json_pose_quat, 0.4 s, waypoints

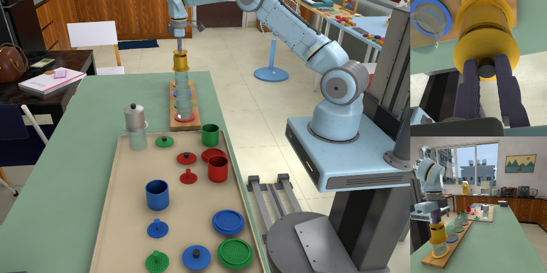R 546 -466 1009, 0 -1 -100, -1 -100 1, 14. Base. Camera 587 881 1428, -9 -84 -54, -99 11 0
{"arm": {"position": [0.546, -0.466, 1.009], "rotation": [0.003, 1.000, -0.007, 0.002], "gripper": 0.014}, "base": [0.000, 0.000, 0.000]}

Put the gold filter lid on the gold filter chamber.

{"arm": {"position": [0.547, -0.466, 1.006], "rotation": [0.004, 1.000, -0.007, 0.002], "gripper": 0.000}}
